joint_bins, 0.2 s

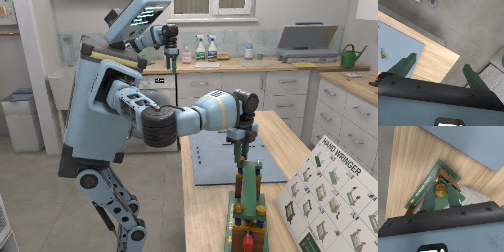R joints 80 83 -60 102 -93 93 -95, 409 -509 178, 0 0 -100, 92 39 0, 27. L joints 123 63 -79 117 -72 108 -122, 388 304 335, 0 0 -100, 0 100 0, 110. Torso joints 470. Base. Camera -57 -1338 689, 29 88 -38, 95 -32 -1

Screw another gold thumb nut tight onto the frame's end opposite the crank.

125 129 131 130 127 127 207 41 128 128 128 128 128 128 128 255 128 128 128 128
